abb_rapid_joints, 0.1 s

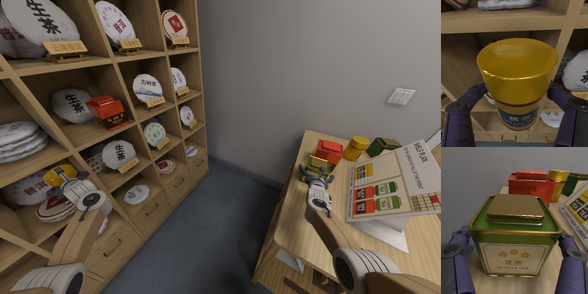R joints 28 6 2 48 24 -3 101, 621 -488 931, 83 -50 -25, -52 -85 0, 126, tips 0 -73 146, 0 72 147. L joints 22 14 5 74 51 -33 92, 493 642 1003, 45 82 -34, 87 -48 0, 75, tips 0 51 146, 0 -41 146. Torso joints 614. Base. Head 0 38. Camera 103 1 1496, 79 0 -62, 0 -100 0
T_ROB_R: MoveAbsJ [27.8,6.3,2.2,47.6,24.2,-3.3,100.5], vmax, fine, tool0;
T_ROB_R: g_MoveTo 126.1;
T_ROB_R: Set_thumb [0.0,-72.5,145.8];
T_ROB_R: Set_index [0.0,72.3,146.7];
T_ROB_L: MoveAbsJ [21.8,13.8,5.3,73.7,50.8,-32.7,91.6], vmax, fine, tool0;
T_ROB_L: g_MoveTo 75.4;
T_ROB_L: Set_thumb [0.0,51.0,145.9];
T_ROB_L: Set_index [0.0,-41.0,146.3];
Set_torso [613.7];
Set_base [0.0,0.0,0.0];
Set_head [0.1,37.9];

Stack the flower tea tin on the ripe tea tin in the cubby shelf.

T_ROB_R: g_MoveTo 116.8;
T_ROB_R: Set_thumb [0.0,-66.6,145.8];
T_ROB_R: Set_index [0.0,65.9,146.8];
T_ROB_L: MoveAbsJ [21.8,13.8,5.3,73.8,50.8,-32.7,91.6], vmax, fine, tool0;
T_ROB_L: g_MoveTo 60.6;
T_ROB_L: Set_thumb [0.0,18.0,141.8];
T_ROB_L: Set_index [0.0,2.0,132.3];
Set_base [0.2,0.0,0.0];
